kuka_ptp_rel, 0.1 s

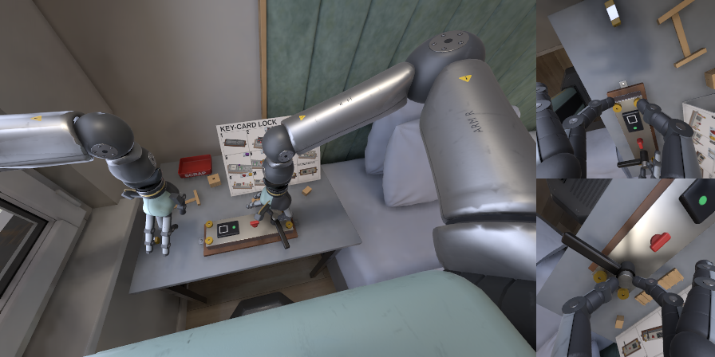R joints 110 23 -120 122 -63 4 138, 415 -99 107, 0 -1 -100, 68 74 -1, 18, tips 0 -19 144, 23 96 135, 0 17 146, -23 96 135. L joints 113 44 -114 125 -74 9 -32, 432 202 163, 0 0 -100, 93 -36 0, 31, tips 0 25 145, 23 -102 129, 0 -24 146, -23 -102 129. Torso joints 649. Base. Camera 130 -15 656, 63 -13 -77, -20 -98 0

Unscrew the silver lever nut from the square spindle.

R: PTP_REL {A1 0.63, A2 -0.47, A3 -1.08, A4 -0.03, A5 1.12, A6 0.06, A7 -12.82}
R: GRIP(2.9)
R: SET_index({index_x 0.0, index_y -1.8, index_z 1.1})
R: SET_ring({ring_x 0.0, ring_y -1.8, ring_z 1.1})
L: PTP_REL {A1 -0.14, A2 -0.02, A3 -0.07, A4 -0.05, A5 0.09, A6 -0.16, A7 -0.03}
L: GRIP(31.6)
SET_torso({t1 1.2})
